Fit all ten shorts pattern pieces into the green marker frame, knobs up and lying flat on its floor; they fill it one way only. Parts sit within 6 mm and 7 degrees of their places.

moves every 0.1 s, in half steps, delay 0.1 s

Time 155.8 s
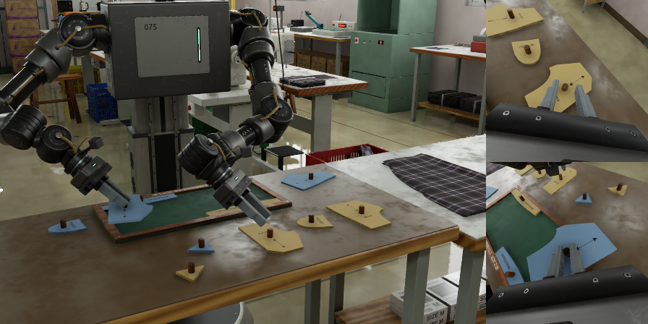C518 R431624560575566494492500400012e328588596 L514630545572567480472500404032e520587618

R495510548500468500500
R496526535500476500500
R499540522500484500500
R500544512
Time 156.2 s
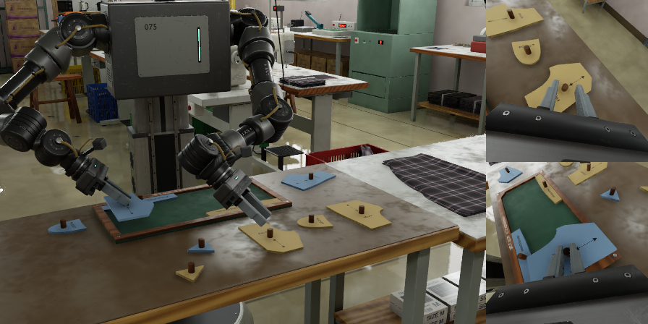C518 R430628569575566510513500401012e327587595 L514630545572567480472500404032e520587618

R499534502
R500520500
hold
hold
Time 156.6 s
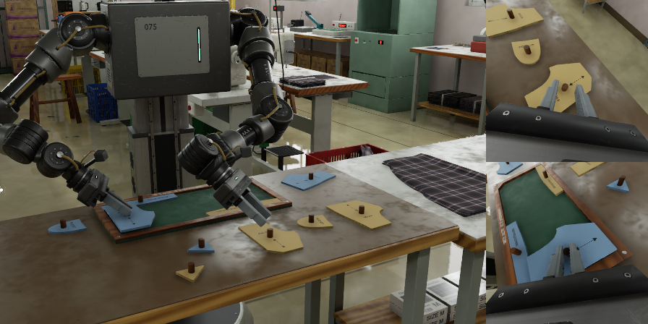C518 R430634569575566511514500401012e328589597 L514630545572567480472500404032e520587618

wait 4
R500502500
R500504500500498500500
R499506502
R500506500
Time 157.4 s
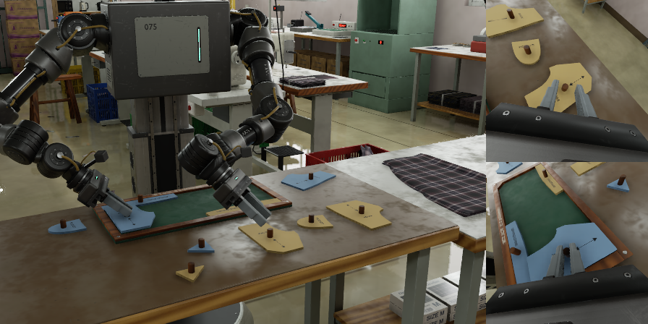C518 R430635569575566511515500401012e328590597 L514630545572567480472500404032e520587618

R500508500
R500508500
hold
R499502497
